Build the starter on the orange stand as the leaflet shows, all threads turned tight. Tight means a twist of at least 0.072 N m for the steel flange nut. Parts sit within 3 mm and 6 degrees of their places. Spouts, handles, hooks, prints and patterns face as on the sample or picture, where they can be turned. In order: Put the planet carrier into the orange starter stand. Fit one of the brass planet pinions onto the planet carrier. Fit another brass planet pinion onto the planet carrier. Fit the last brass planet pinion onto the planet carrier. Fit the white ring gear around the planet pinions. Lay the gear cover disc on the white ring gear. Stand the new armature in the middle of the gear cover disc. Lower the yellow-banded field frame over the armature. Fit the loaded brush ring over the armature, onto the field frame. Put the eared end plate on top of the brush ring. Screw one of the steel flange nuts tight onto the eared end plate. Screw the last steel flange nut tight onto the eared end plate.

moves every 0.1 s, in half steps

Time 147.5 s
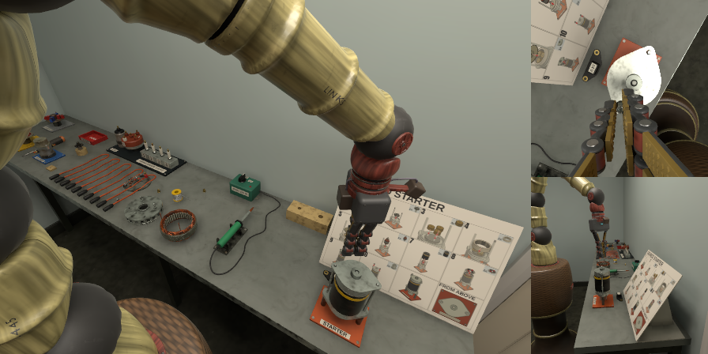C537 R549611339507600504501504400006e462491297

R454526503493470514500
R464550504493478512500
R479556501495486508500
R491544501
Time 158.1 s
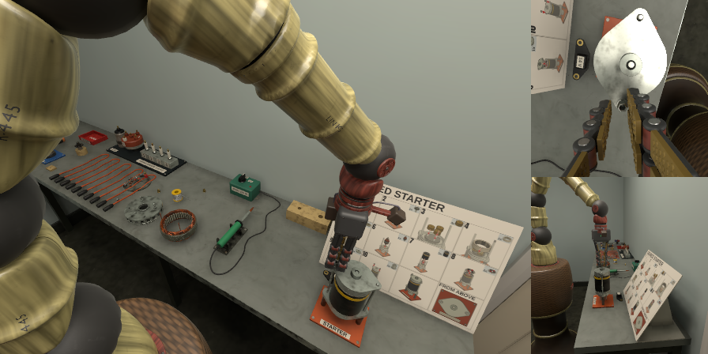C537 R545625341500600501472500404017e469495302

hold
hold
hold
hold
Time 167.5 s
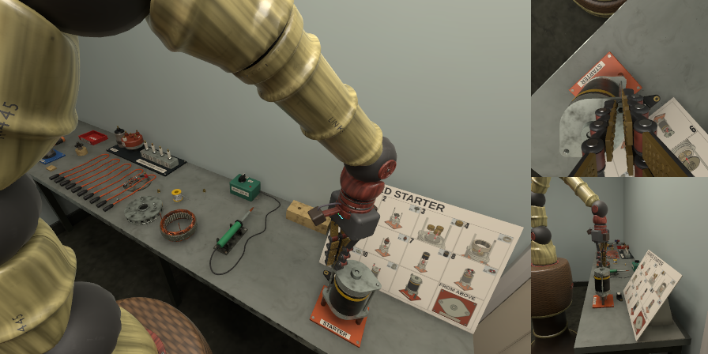C537 R545626339500600500475500597006e469495302

R493496504502616499500
R493496504501616502500
R493496504503618501500
R493496504503618501500
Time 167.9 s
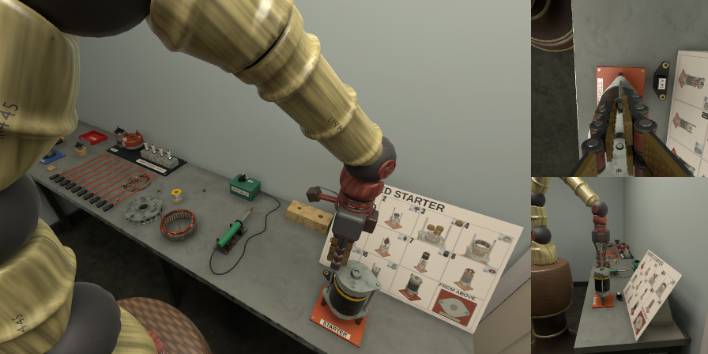C537 R545626339500600500552500585006e469495302

R493496504502616499500
R493496504500616500500
R493496504501618502500
R493496504503618501500
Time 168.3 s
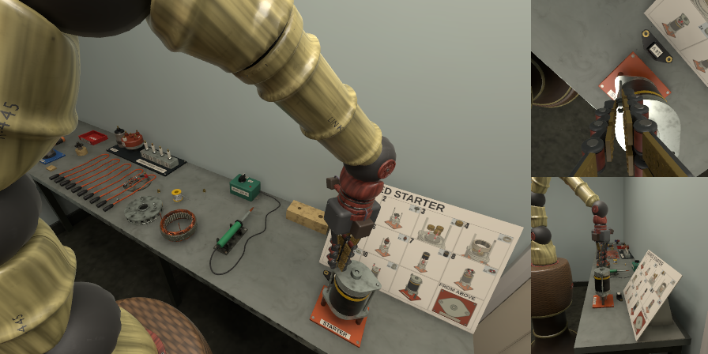C537 R545626340499600500598501521006e469495302

R493496504502616499500
R494496506502616499500
R496496505501616502500
R496496505501610502512
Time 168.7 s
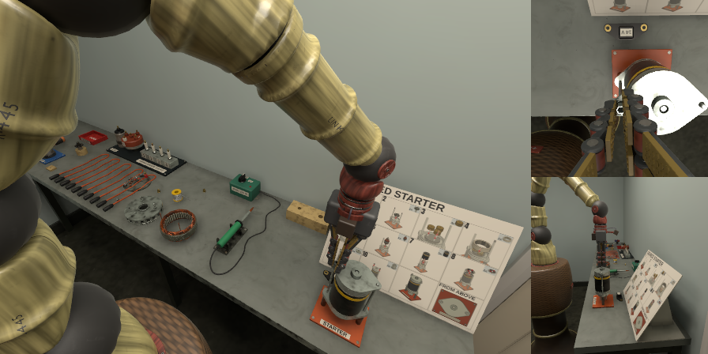C537 R545626340499600500584501445006e469495302

R495496503502574499500
R495496503502532499500
hold
R497496502
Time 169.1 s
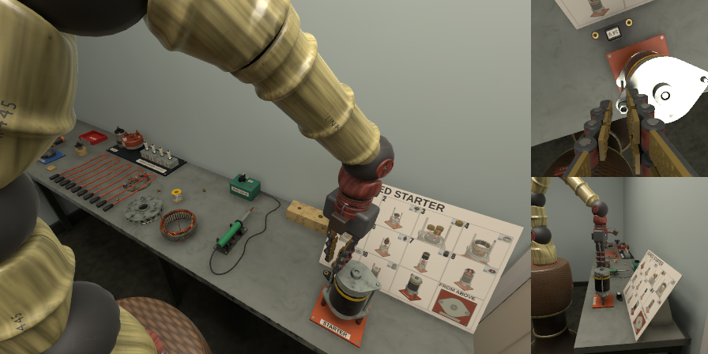C537 R544625341500600500569500428018e469495302

hold
R499496498500492500500
R498496497500456500500
R496496498500414500500
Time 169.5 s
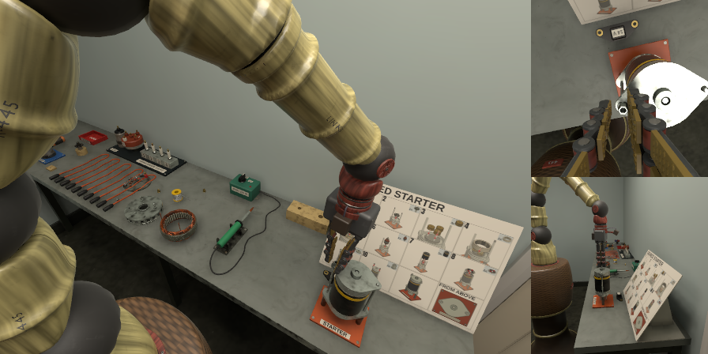C537 R545625340500600500582501442018e469495302

R496496498500390500500
R496498498500384500500
R496498498500384500500
R498498497502384499500
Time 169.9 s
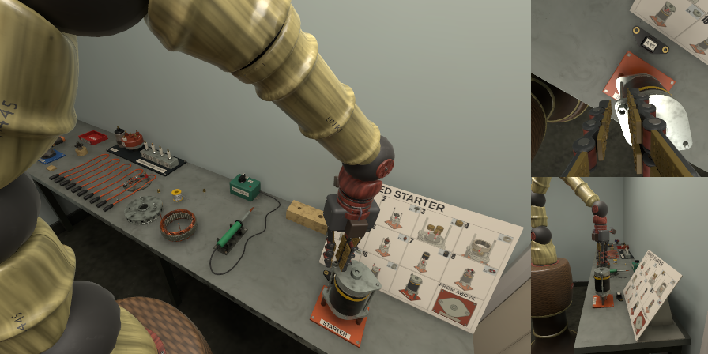C537 R544626340500600500598500518018e469495302

R499496498502384499500
R499496498500386500500
R499496498500386500500
R499498498500384500500
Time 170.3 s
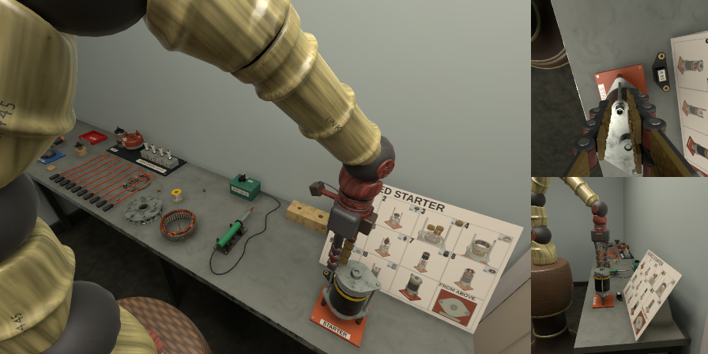C537 R545625340500600500555500583018e469495302

R499496498500384500500
R499496498500384500500
R499496498500384500500
R499498498500384500500
